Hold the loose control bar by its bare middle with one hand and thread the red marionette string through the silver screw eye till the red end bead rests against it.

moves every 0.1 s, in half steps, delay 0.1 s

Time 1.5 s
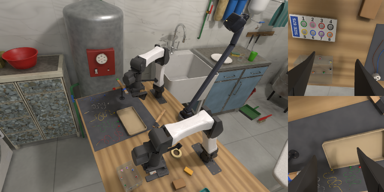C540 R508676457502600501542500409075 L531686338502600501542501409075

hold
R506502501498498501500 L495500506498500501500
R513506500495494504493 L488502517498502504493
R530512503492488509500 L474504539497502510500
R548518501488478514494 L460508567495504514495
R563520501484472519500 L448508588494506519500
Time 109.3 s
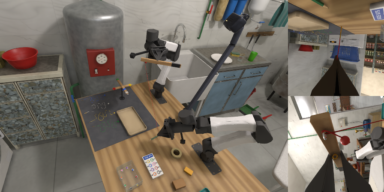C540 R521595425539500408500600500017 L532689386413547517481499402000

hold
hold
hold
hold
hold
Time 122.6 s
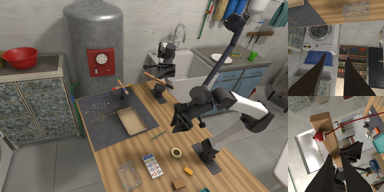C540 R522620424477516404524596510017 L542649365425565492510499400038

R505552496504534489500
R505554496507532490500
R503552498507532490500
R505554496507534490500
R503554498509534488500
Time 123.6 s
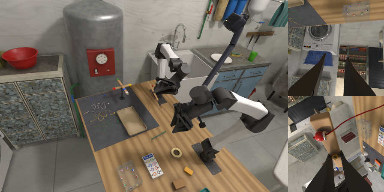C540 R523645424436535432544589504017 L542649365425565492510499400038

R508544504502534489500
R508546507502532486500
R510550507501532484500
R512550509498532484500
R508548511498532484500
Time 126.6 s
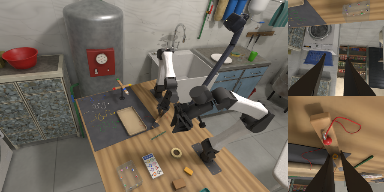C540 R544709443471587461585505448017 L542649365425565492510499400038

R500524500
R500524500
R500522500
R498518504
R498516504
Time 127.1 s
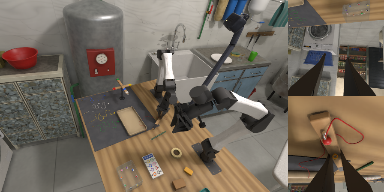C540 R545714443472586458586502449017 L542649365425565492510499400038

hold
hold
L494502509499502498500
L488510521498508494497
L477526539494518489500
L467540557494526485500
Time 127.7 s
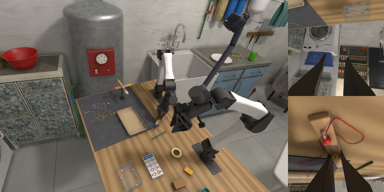C540 R545714442472586457586502449017 L541650366426567493508498400035

L458550568492532483500
L457556569491534482495
L457560569489536478500
L457560569489536478500
L459556573490536480500
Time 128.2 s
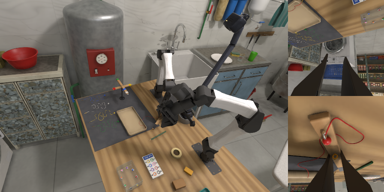C540 R545714442472586457586502449017 L533660381436576506483493402030

L457550577492538483496
L457548579492538483500
L454548579492538483497
L456548578492538483500
L457550577493538480500
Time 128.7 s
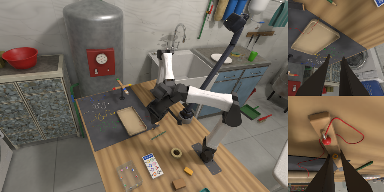C540 R545714442472586457586502449017 L524674397453587515455491411023

L458554578492538479500
L460558577492538479496
L460560577491538477500
L463562575492536479500
L468566564494530482500
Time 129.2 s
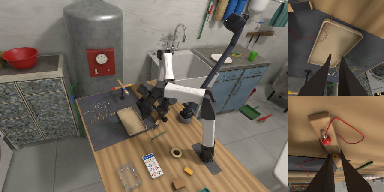C540 R545714442472586457586502449017 L514686414473594520430494429019

L477572552495524486500
L483574538496514491500
L492570526
L493554520
L496542515
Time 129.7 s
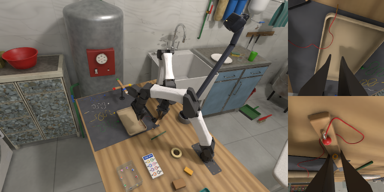C540 R545714442472586457586502449017 L508700424484597519420498440019

L502532509
hold
hold
hold
L508522504
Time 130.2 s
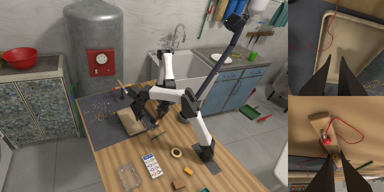C540 R545714442472586457586502449017 L507704425483597519420498440019

L509528506
L513536508
L515542506
L516548505
L516546505
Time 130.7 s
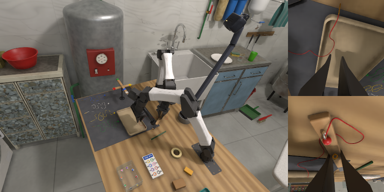C540 R545714442472586457586502449017 L508708426483597519420498440019

L509538506
L505530506
L504528505
L504530505
hold
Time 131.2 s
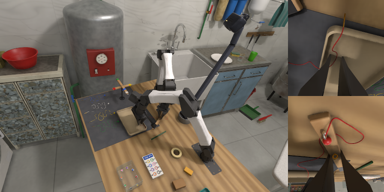C540 R545714442472586457586502449017 L509713426484597519420499441019

L504530505500500497481
hold
L497530502498500501500
hold
hold
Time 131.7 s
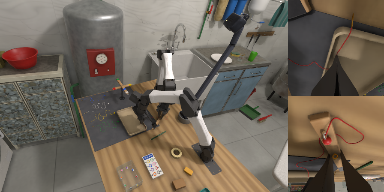C540 R545714442472586457586502449017 L511713427487597521419501441000

hold
hold
L488526497
L485520496
L483510498
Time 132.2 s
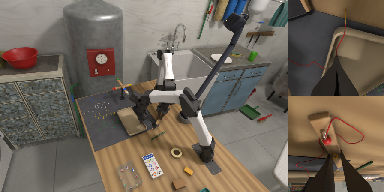C540 R545714442472586457586502449017 L511713426486597521419501441000

L479496495
L478482494
L479472488
L482472486
L485476486
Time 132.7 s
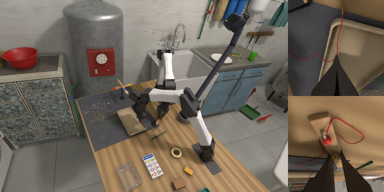C540 R545714442472586457586502449017 L509709427485597521419500441000

L487484490
L488490491
hold
L493500490
hold
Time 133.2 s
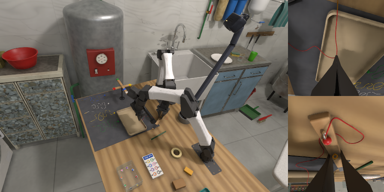C540 R545714442472586457586502449017 L507704426485597521419500441000

hold
hold
hold
R499512508
R499510508
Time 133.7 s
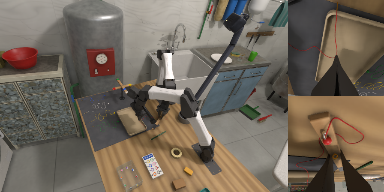C540 R545714442472586457586502449017 L507704426485597521419500441000

R499502508 L490504493498498501500
R500494510 L483506490501496504500
R500488510 L468506487503490508500
R502480509504500499500 L458508484506486511500
R501478502 L454508482508482511500
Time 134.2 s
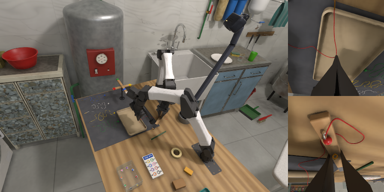C540 R544714443472586458586503449017 L504704425482596522421499439000

R502478496 L453508480511480512500
L456508481511478512500
L456506481511478512500
L452502483512480513500
L448496484514480515500
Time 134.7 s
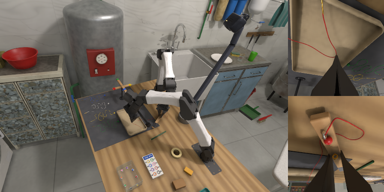C540 R544712444472587460586504449017 L494706421470592526431497428000

L448498484514480515500
L452500483514480512500
L458502484513484510500
L461504484510486507500
L465508483508488507500
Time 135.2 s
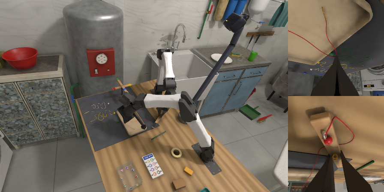C540 R544712444472587460586504449017 L482704418455585529442498418000

L469514485505492504500
L468512487504494502500
L470512487
L470506487
L476504488
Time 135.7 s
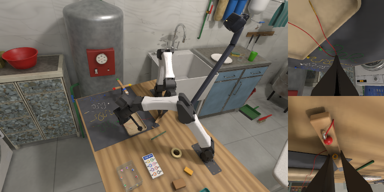C540 R544712444472587460586504449017 L476705415450582529447498415000

L480502490
L488506494502500499500
L492508496
hold
hold
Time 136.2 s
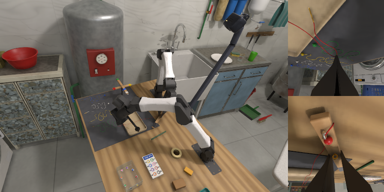C540 R544712444472587460586504449017 L472704414450581529448499415000

hold
hold
hold
hold
L496508495
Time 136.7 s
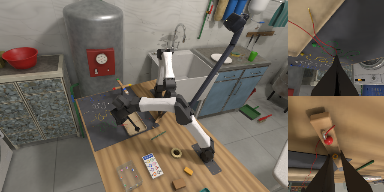C540 R544712444472587460586504449017 L472704414450581529448499415000

L494508495
L490508493
L487508492
L484508489
L484510489
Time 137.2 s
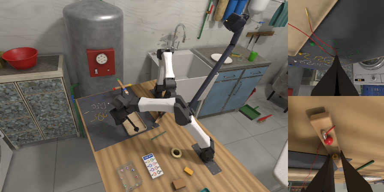C540 R544712444472587460586504449017 L470704413450581529448499414000

L483510488
L483510488
L487508490
L491508492
hold
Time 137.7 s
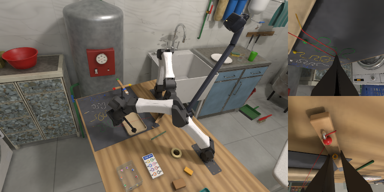C540 R544712444472587460586504449017 L467704411450581529448499415000

hold
hold
hold
hold
hold
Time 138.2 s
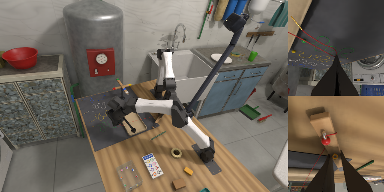C540 R544712444472587460586504449017 L467704411450581529448499414000

hold
hold
hold
hold
hold
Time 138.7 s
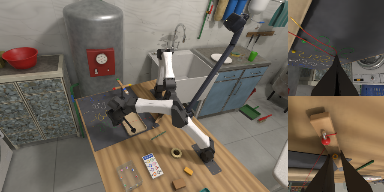C540 R544712444472587460586504449017 L467704411449581529448499414000

hold
hold
hold
hold
hold
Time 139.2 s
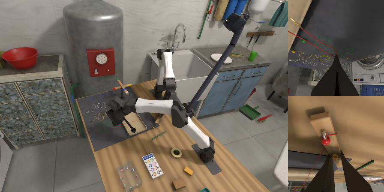C540 R544712444472587460586504449017 L467704411449581529448499414000

hold
L498512497
L496512495
L492510493
L490508493
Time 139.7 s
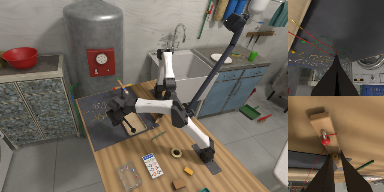C540 R544712444472587460586504449017 L466704411450581529448499414000

L487508492
L487506490
L486506488
L486508488
L487510490
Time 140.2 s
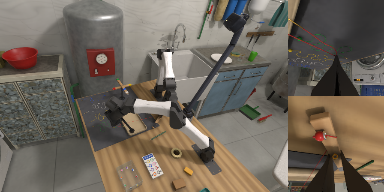C540 R544712444472587460586504449017 L464704410450581530448499415000

L489508488
hold
hold
hold
hold
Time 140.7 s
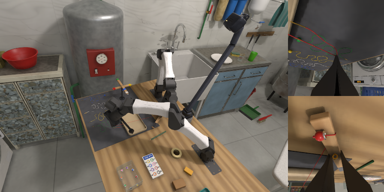C540 R544712444472587460586504449017 L464705410451582530448500415000

hold
hold
hold
hold
hold
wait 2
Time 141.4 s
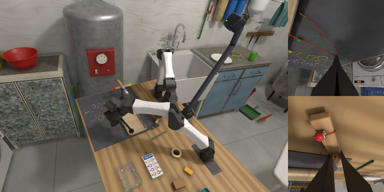C540 R544712444472587460586504449017 L464705410452582530447500415000

hold
hold
hold
hold
hold
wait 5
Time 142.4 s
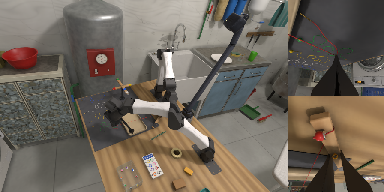C540 R544712444472587460586504449017 L464705410452582531447501415000

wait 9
R504494495
R502496493
R502500493
R504508495
R503514498
R502522503
R503526508
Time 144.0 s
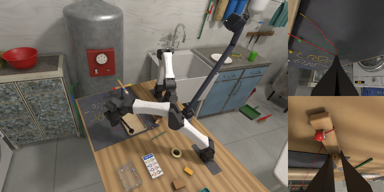C540 R544712442472586457586503449017 L464705410452582531447501415000

R500524507
R500520507
R502518506
R503518508 L489506488
L492510489
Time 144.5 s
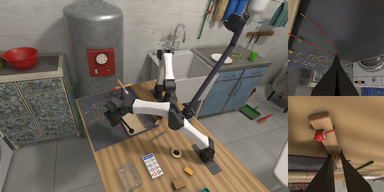C540 R544714442472586457586502449017 L464705410452582531447501415000

L494516492
L498520494
L500512497
L504504499
L504496502
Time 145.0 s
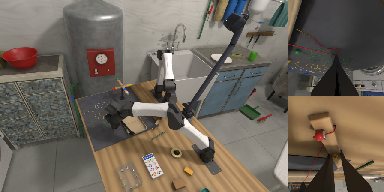C540 R544714442471586457586503449017 L466711410453583530447501415000

L505490506
L503488508
L502488509499500506522
L500488507501500504500
hold
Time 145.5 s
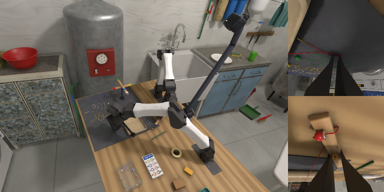C540 R544714442471586457586503449017 L467713411452583529448500415020

hold
hold
hold
hold
L501478504
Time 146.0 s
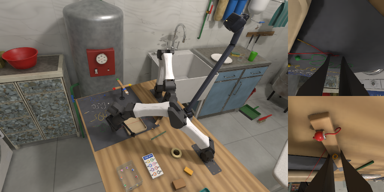C540 R544714442471586457586503449017 L467714411452582530448500415022

L502468506
L504454505
L502438503
L498422504
L497412502502498506503
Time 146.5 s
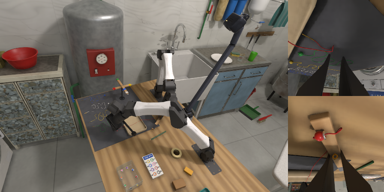C540 R544714442471586457586503449017 L468709410453583529448500415022

L508410491501494504500
L527414480500490503503
L551414465498486501500
L569416452499480498503
L580424440498476494500
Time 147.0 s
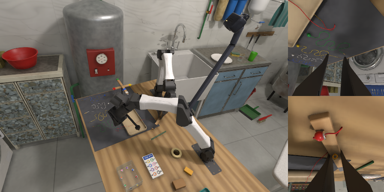C540 R544714442471586457586503449017 L474693406451583526453499412031

L586432434497474492503
L586438434497474492500
L585440437497476492503
L584442438497476492500
L579444442498478494500
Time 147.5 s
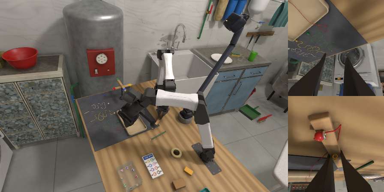C540 R544714442471586457586503449017 L491678393451586515469499405037

L563456454498482494500
L546470471499488496500
L528484484
L517492490499494498500
hold
